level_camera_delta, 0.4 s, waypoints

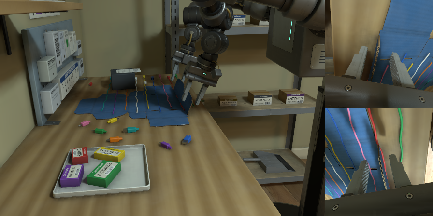R 62 318 1289, -33 93 -14, 93 35 10, 36. L 94 314 982, -35 93 7, -93 -35 -9, 40. Base. Camera 371, -1 33 94, 100 2 0

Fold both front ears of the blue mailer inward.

R500508500500500501472 L500510500500500501468 B500500500
